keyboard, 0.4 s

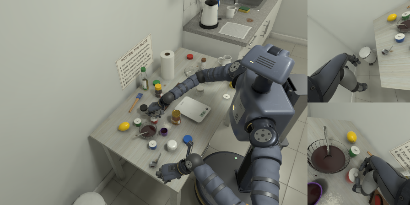R -81 1156 935, 1 100 0, -97 1 26, 13, tips 17 27 106, 18 66 107, 7 44 72, -10 41 64, -21 40 57. L 6 1007 441, 1 100 0, 99 -1 -14, 66, tips 15 -6 125, 24 -88 126, 7 -87 125, -10 -40 66, -21 -40 59. Base. Camera 1957, -5 73 68, 100 7 0

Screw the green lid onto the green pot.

R> r15 l1 thumb 0 -3 1 index 0 2 1 middle 0 0 5 ring 0 0 3 little 0 0 3
